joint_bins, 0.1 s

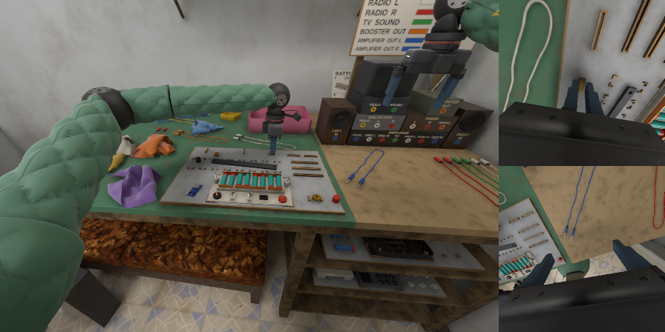R joints 100 52 -70 102 -78 115 -126, 727 -307 1087, 0 0 -100, 0 -100 0, 110. L joints 99 32 -95 96 97 -89 -18, 804 59 856, 0 0 -100, -99 -13 0, 14. Torso joints 455. Base. Camera 149 16 1231, 80 17 -57, 21 -98 0

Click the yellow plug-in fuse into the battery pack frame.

128 128 128 128 128 128 128 255 128 128 128 128 128 128 128 0 128 128 128 128
